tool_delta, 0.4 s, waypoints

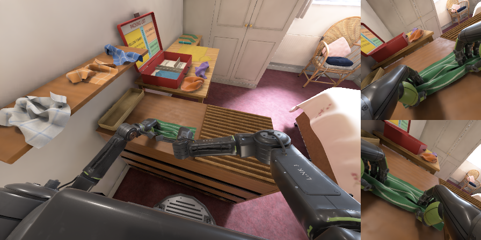R -1 598 365, -12 96 25, 30 -20 93, 12, tips 16 37 122, 21 62 124, 4 66 125, -12 62 122, -28 64 109. L -137 596 411, 24 96 13, -30 20 -93, 13, tips 16 -35 123, 21 -62 124, 4 -65 125, -12 -62 122, -28 -63 110. Base. Head 12 50. Camera 1315, 0 77 64, 100 0 0

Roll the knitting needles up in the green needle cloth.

R500501499500500500497t500502500i500499500m500498500r500499500l500499500 L500500499500500500495t500497500i500502500m500501500r500501500l500502500 B500500500 E499500
